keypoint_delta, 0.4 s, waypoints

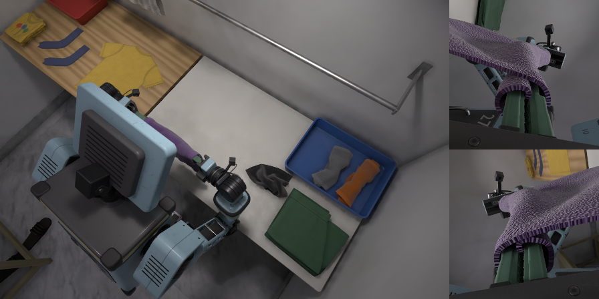R -166 881 309, -74 19 65, 11 98 -16, 3. L -334 882 441, 82 19 -54, 19 -98 -6, 3. Base. Camera 1267, -4 94 35, 100 5 0

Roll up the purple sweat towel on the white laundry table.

R490506492501509500499500499 L488506491501509502501500501 B500500500
